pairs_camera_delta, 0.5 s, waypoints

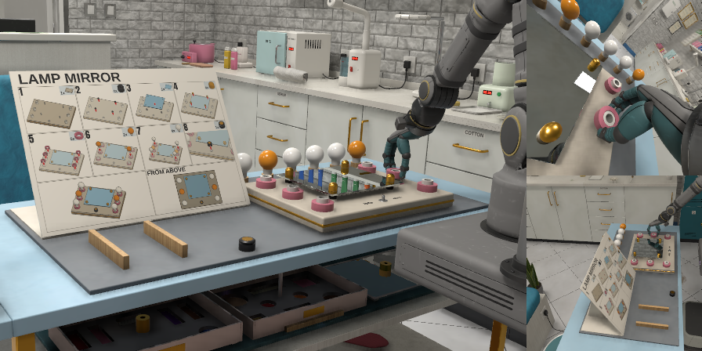R 295 -11 1467, -4 97 24, -35 -24 91, 33, tips 14 15 105, 20 61 106, 5 60 105. Base. Camera 1234, 4 -97 -24

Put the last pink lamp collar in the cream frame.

position x=+0 y=+9 z=+2 grip=-15 thumb thumb_x=+2 thumb_y=+20 thumb_z=-4 index index_x=-1 index_y=-10 index_z=-2 middle middle_x=+0 middle_y=-9 middle_z=-3 | base forward=+0 left=+0 turn_left=+0.0
